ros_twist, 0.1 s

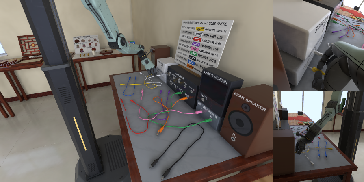R 568 227 824, 34 5 -94, -8 -99 -8, 0, tips 23 44 128, 26 68 130, 8 55 75, -14 52 67. Base. Camera 17 -816 1310, 29 82 -49, 93 -37 -6

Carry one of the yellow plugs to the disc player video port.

twist: {linear: {x: 0.027, y: -0.005, z: 0.004}, angular: {x: 0.00, y: 0.00, z: 0.00}}
gripper: {position: 0.000}
thumb: {thumb_x: 0.000, thumb_y: 0.000, thumb_z: 0.000}
index: {index_x: 0.000, index_y: 0.000, index_z: 0.000}
middle: {middle_x: 0.000, middle_y: 0.000, middle_z: 0.000}
ring: {ring_x: 0.000, ring_y: 0.000, ring_z: 0.000}
cmd_vel: {linear: {x: 0.000, y: 0.000}, angular: {z: 0.00}}
